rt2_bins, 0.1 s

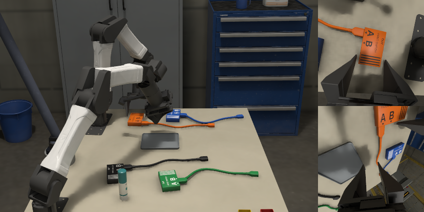R 301 231 68, 32 42 -85, -9 90 42, 36. L 204 365 18, 1 -46 -89, -100 -2 1, 75. Camera 502 -1209 756, -12 91 -40, 99 12 -2

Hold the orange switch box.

0 128 128 128 128 128 128 133 128 128 128 128 128 128 2
